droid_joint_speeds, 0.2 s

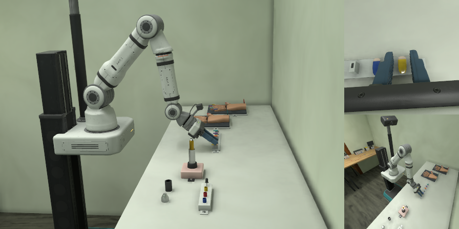R joints 9 37 136 -11 -45 2, 587 -55 42, 79 1 -62, 1 -100 0, 25. Torso joints 494. Base. Camera 661 -1678 581, -15 96 -25, 99 14 -4

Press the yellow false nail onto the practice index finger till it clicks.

[-0.01, 0.05, -0.04, 0.02, -0.02, -0.01, 0.78, 0.000, 0.000, 0.000, 0.00]
